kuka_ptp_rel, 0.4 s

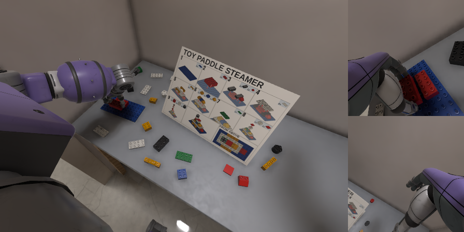R joints 131 44 -62 95 -100 107 -133, 494 -191 599, 0 0 -100, 100 0 0, 96, tips 15 -12 123, 21 106 124, 4 106 125, -13 107 122. L joints 48 64 -54 89 34 -88 125, 396 493 58, 0 -1 -100, 11 -99 1, 57, tips 15 -10 124, 23 -82 125, 6 -82 125, -10 -43 56. Torso joints 475. Base. Head 30 55. Camera 127 36 614, 50 29 -82, 50 -87 0

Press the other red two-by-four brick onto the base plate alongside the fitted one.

R: PTP_REL {A1 0.02, A2 -0.04, A3 -0.01, A4 0.02, A5 0.00, A6 0.02, A7 0.05}
L: PTP_REL {A1 -0.03, A2 -0.28, A3 -0.04, A4 -0.55, A5 -0.16, A6 0.32, A7 -0.13}
L: GRIP(42.5)
